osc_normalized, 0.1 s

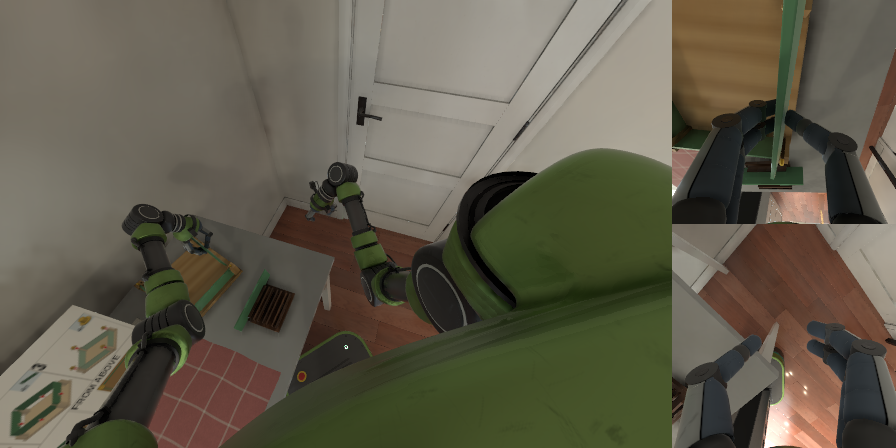R 570 -237 931, 23 0 -97, 9 -100 2, 50, tips 0 -34 146, 12 33 147, -12 33 147. L 674 204 898, -14 0 -99, 44 -89 -7, 0, tips 0 7 143, 12 -9 146, -12 -10 147. Base. Camera 96 -35 1656, 47 -27 -84, -50 -87 0

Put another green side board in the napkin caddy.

[0.000, 0.000, 0.000, 0.000, 0.000, 0.000, 0.20, 0.000, 0.000, 0.000, 0.000, 0.000, 0.000, 0.000, 0.000, 0.000, -0.008, -0.006, 0.000, -0.005, 0.006, 0.007, 1.00, 0.000, 0.000, 0.000, 0.000, 0.000, 0.000, 0.000, 0.000, 0.000, 0.000, 0.000, 0.000]
